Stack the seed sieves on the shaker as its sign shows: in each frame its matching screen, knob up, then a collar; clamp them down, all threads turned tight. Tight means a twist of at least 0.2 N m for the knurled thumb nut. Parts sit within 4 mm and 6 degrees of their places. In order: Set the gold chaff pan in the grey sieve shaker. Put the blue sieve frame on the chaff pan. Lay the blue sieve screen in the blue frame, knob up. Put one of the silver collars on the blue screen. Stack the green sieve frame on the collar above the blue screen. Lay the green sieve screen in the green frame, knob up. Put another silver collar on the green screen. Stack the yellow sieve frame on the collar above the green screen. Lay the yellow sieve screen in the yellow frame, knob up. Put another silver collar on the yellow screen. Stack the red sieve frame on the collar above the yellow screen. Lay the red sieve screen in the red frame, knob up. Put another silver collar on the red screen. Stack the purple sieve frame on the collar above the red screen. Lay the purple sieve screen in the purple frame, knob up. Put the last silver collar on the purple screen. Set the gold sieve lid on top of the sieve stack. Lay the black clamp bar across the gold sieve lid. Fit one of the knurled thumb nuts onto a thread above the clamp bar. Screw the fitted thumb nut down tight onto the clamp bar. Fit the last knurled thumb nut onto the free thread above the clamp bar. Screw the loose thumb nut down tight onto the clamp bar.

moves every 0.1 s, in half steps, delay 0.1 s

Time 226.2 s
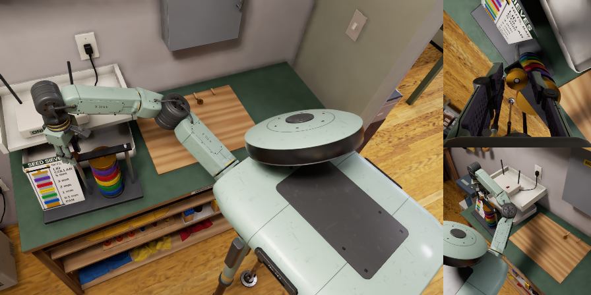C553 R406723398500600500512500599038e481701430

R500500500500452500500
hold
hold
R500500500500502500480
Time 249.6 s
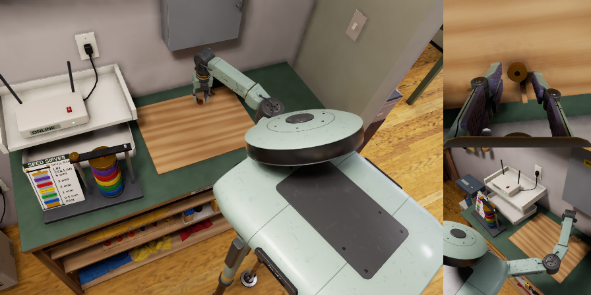C553 R505784529498600507404501472042e571731462

R500512500
hold
R500502500
R500500500500500500477
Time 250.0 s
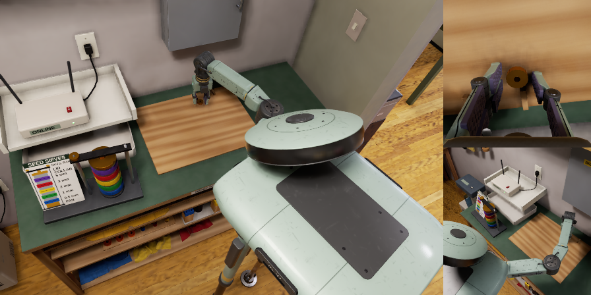C553 R505786529498600507404501472042e572732462

hold
R500500500
hold
hold
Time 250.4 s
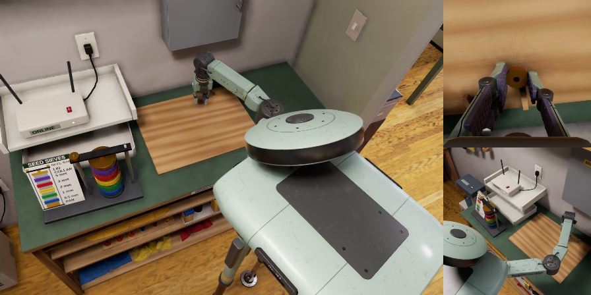C553 R505786529498600507404501472028e572732462

hold
hold
hold
hold
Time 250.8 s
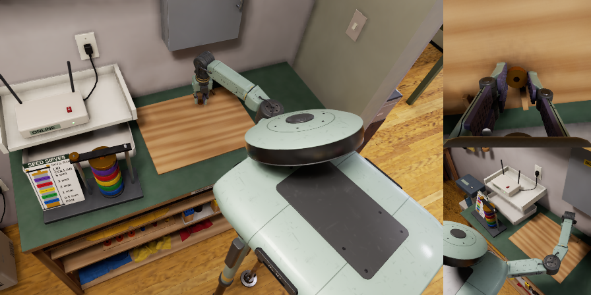C553 R505786529498600507404501472027e572732462

hold
R500484500
R499466496
R494448485500496502500
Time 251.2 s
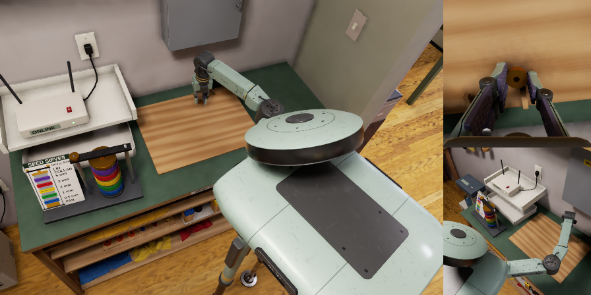C553 R505784529498600507404501472027e572731462

R487442470500492500500
R476438447498488500500
R465438424498482500500
R459442411500478500500
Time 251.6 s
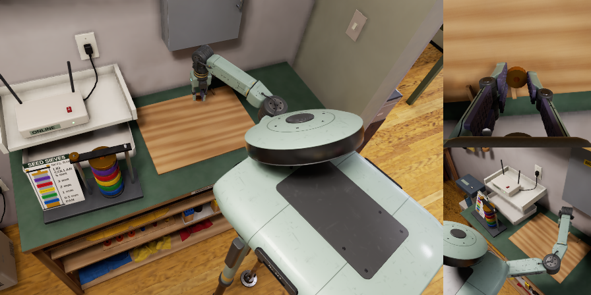C553 R501771519497600507407500464027e574724461

R458442405500478500500
R457444403498478500500e501478496
R458446405498478500500e494480499
R456448405498478498500e489460496
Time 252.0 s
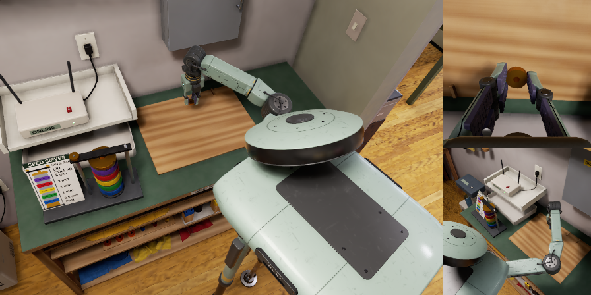C553 R492760500496600507413500450027e575719460

R455446403498478498500e488438490
R456446405498478500500
R456446405498476500500
R456448405498478500500
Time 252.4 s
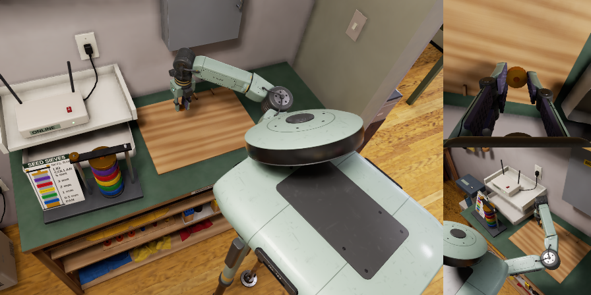C553 R485750482496600507421501439027e573710458

R455446403498478500500
R456446405498478500500
R456448405498476500500
R456448405498478500500
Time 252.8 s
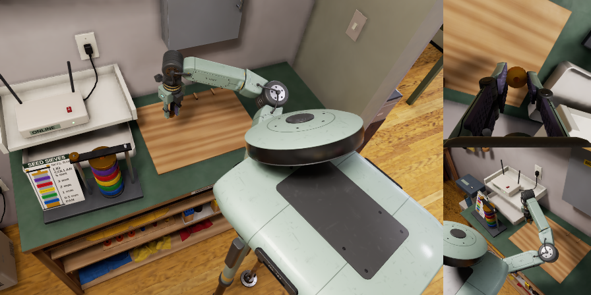C553 R475738461495600505433501425027e565702458

R455448403498478500500
R454448406500478500500e433478500
R454450406500478500500e429482500
R454452406498478500500
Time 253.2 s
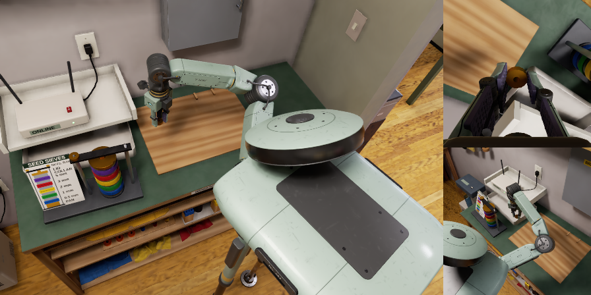C553 R466728441494600505446501416027e552696457

R454452404498478500500
R452454404498478500500
R450460406500478500500
R451468416500480502500
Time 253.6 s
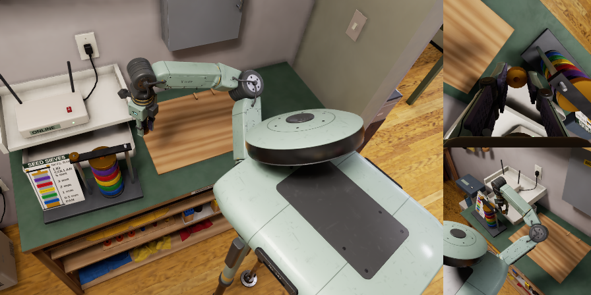C553 R456718422494600503459501409027e537688453

R460480431500484502500
R471492454498488502500e454500491
R481502470e464516501
R492506487498498500500
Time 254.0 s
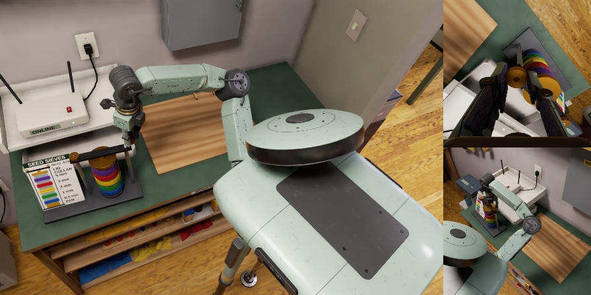C553 R450716411493600503468500405027e529686450

R497502496
hold
hold
R491504505
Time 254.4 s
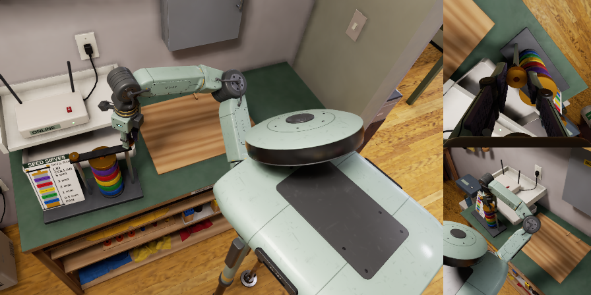C553 R449716410493600502468500405027e526688451

R483508509
R479512509
R479514507
R484518504
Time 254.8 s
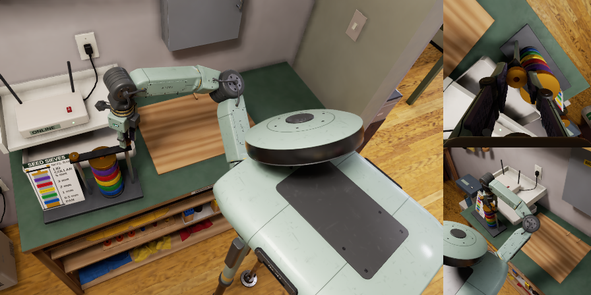C553 R445718412494600502468500405027e524689451

R492520501
R500518500
R502514500
R500508500
